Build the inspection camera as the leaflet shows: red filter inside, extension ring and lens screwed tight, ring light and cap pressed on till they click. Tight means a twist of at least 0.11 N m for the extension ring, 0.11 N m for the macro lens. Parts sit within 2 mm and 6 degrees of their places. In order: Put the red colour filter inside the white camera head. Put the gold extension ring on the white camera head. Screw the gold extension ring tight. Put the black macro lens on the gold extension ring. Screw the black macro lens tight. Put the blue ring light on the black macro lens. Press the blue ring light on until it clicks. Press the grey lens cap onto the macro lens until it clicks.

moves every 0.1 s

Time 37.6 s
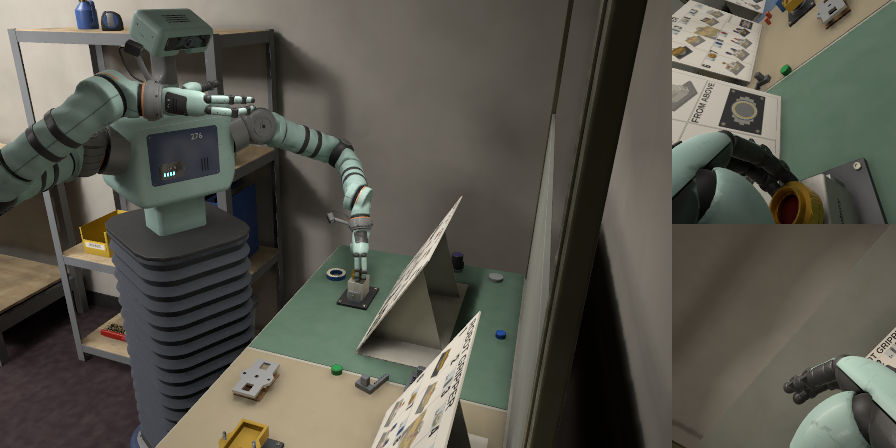C522 R452532483569495572571522433081t513490603i518589604m503590605e344572470 L513662565500600501496499600034t512484605i520437605m505438605e500605659

L500498501500547501500t502485497i499509498m500508498
L499498500500547500500t502487497i499508498
L499498500499548501500t501489498
L499498500499548501500i499506499m501506499
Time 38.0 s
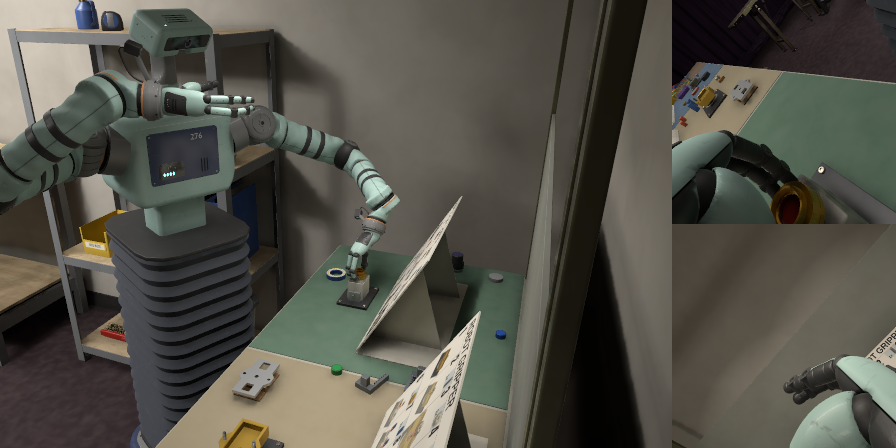C522 R452532483569495572571522433081t513490603i518589604m503590605e344572470 L513662565500600500563500578033t513484604i520438605m504438605e505604650

L499498500500547500500
L499498500500545500500t500491498i499505499m501504499
L499498500501536500500t500497500i500502500m500502500
L499498500501523500500t500501500i500499500m499500500
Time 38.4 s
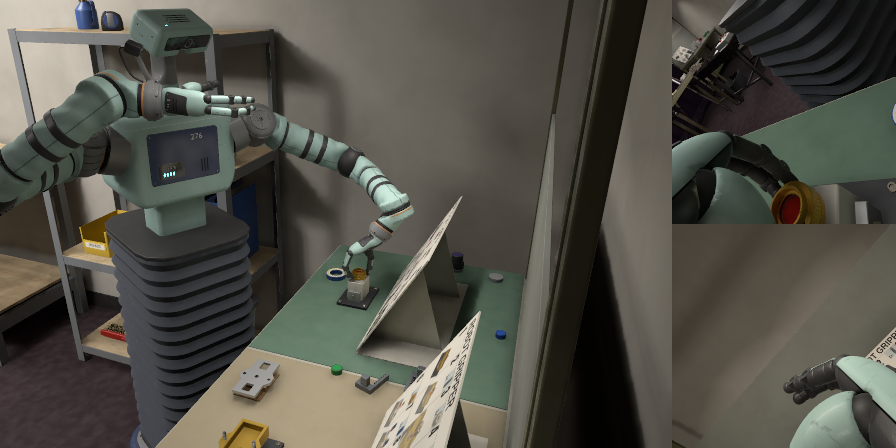C522 R452532483569495572571522433081t513490603i518589604m503590605e344572470 L513662565500600500596500529035t513485605i520437605m505438605e508605636

L499498501501504500500i500499500m499499500
L499498501500486500500t500501500i500498500m500498500
L499498501500469499500t500502500i500498500m500497500
L499499501500458499500t500505500i500494500m500494500
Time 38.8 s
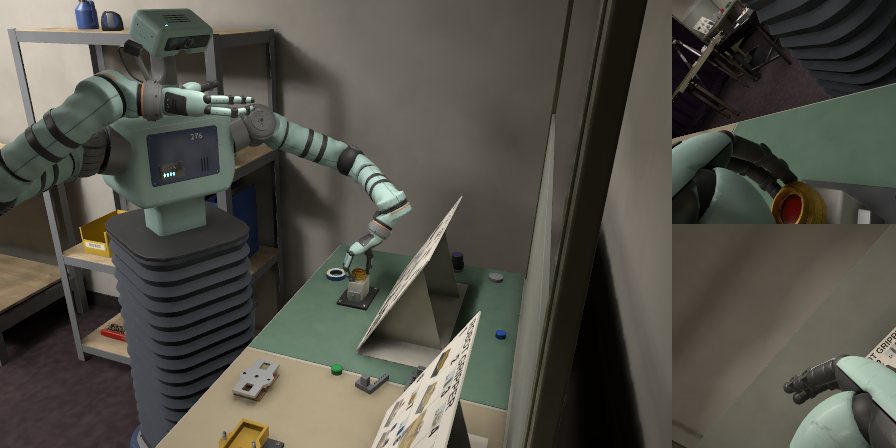C522 R452532483569495572571522433081t513490603i518589604m503590605e344572470 L513662565500600501584499555039t513487605i520435605m504435605e508605640

L499499501500454500500t500506500i500494500m500494500
L499499501500452500500m501495500e489497534
L499499501499452500500t500502500
L499498500499452500500
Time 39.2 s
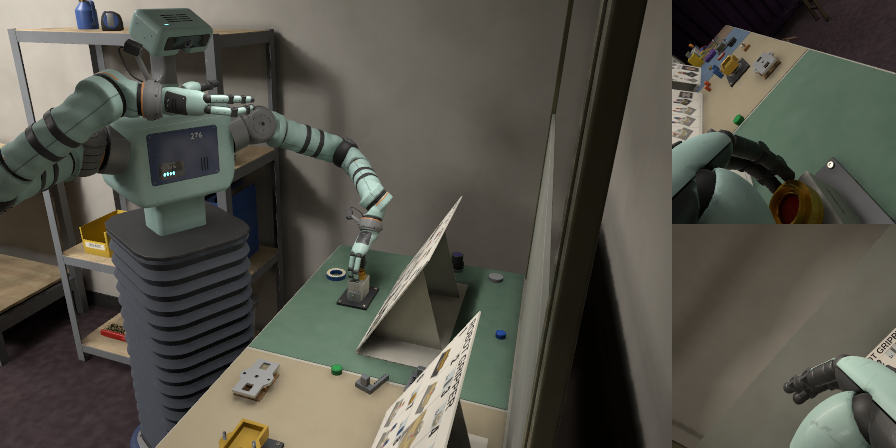C522 R452532483569495572571522433081t513490603i518589604m503590605e344572470 L513662566500600501527499596050t513492605i520430605m505430605e503603654

L499498500499453500500e492498518
L498498500499453499500
L498498500499452499500
L499498499499452499500
